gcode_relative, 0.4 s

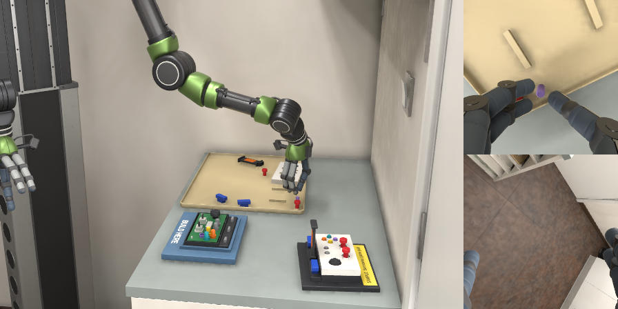R 310 -221 1003, 58 0 -82, 82 0 58, 126, tips 0 -75 146, 12 74 147, -12 74 147. L 471 532 882, 0 -5 -100, -11 99 -5, 14, tips 0 16 146, 12 -15 147, -12 -15 147. Base. Camera 1600 -653 1534, -73 61 -32, 64 77 0

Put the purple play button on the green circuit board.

T2 G91 G1 X0.3 Y-1.1 Z-17.7 A0.0 B0.0 C0.0 S14.4
